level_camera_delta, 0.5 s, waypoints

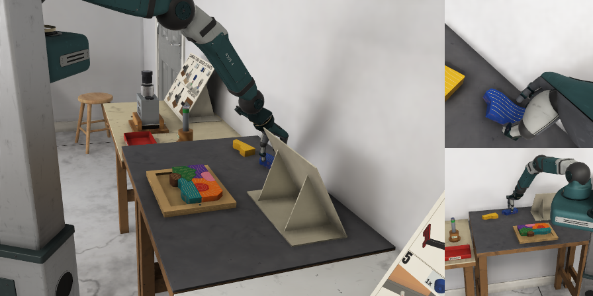R 187 520 1284, -4 100 8, 91 0 42, 31, tips 15 15 125, 15 79 126, 6 43 74. Base. Camera 557, 2 36 93, 100 -4 0

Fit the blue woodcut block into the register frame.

R500511500500500500489t500507500i500489500m500500500 B500500500
